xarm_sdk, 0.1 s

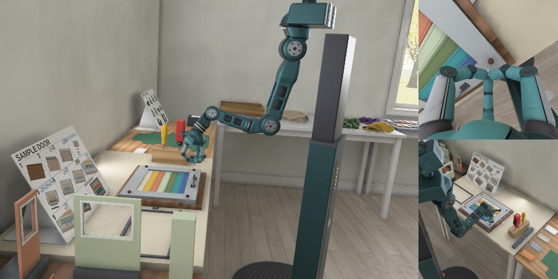R 423 198 874, -1 0 -100, -71 -71 1, 5, tips 0 -11 137, 10 6 135, -9 5 136. Base. Camera -379 1565 1379, 46 -86 -24, -87 -49 7
arm.set_servo_cartesian([423.0, 197.9, 874.2, 179.6, 0.1, -45.0])
arm.set_gripper_position(27)
arm.move_thumb(0.0, -10.5, 136.6)
arm.move_index(9.9, 5.7, 135.1)
arm.move_middle(-8.7, 5.0, 135.9)
base.move(0.0, 0.0, 0.0)

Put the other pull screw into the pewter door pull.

arm.set_servo_cartesian([419.6, 199.5, 875.0, 179.7, -0.2, -45.0])
arm.set_gripper_position(0)
arm.move_thumb(0.0, -7.7, 134.7)
arm.move_index(7.0, 2.8, 133.2)
arm.move_middle(-5.8, 2.1, 133.2)
base.move(-0.7, 0.0, 5.6)
